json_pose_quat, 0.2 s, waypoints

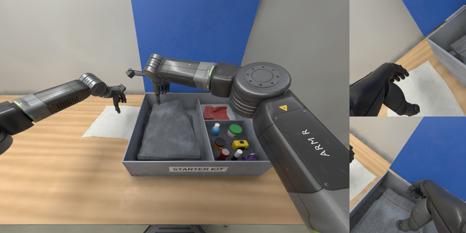R 645 75 179, 3 0 -100, 100 0 3, 72, tips 15 3 124, 21 90 126, 4 90 125, -13 91 121, -28 92 108. L 657 304 110, 3 0 -100, -100 0 -3, 76, tips 15 -1 124, 21 -92 125, 4 -92 125, -13 -93 121, -27 -93 108. Base. Head 0 38. Camera 128 -6 527, 72 0 -69, 0 -100 0
{"right": {"position": [0.645, 0.075, 0.179], "rotation": [0.010, 0.708, 0.706, 0.012], "gripper": 0.072, "thumb": [0.015, 0.003, 0.124], "index": [0.021, 0.090, 0.126], "middle": [0.004, 0.090, 0.125], "ring": [-0.013, 0.091, 0.121], "little": [-0.028, 0.092, 0.108]}, "left": {"position": [0.657, 0.304, 0.110], "rotation": [0.010, -0.706, 0.708, -0.009], "gripper": 0.076, "thumb": [0.015, -0.001, 0.124], "index": [0.021, -0.092, 0.125], "middle": [0.004, -0.092, 0.125], "ring": [-0.013, -0.093, 0.121], "little": [-0.027, -0.093, 0.108]}, "base": [0.000, 0.000, 0.000], "head": [0.001, 0.665]}

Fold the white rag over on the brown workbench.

{"right": {"position": [0.644, 0.080, 0.178], "rotation": [0.011, 0.708, 0.706, 0.011], "index": [0.021, 0.091, 0.126], "middle": [0.004, 0.091, 0.125], "little": [-0.028, 0.093, 0.108]}, "left": {"position": [0.657, 0.308, 0.108], "rotation": [0.009, -0.707, 0.707, -0.009], "little": [-0.027, -0.094, 0.108]}, "base": [0.000, 0.036, 0.001], "head": [0.003, 0.664]}
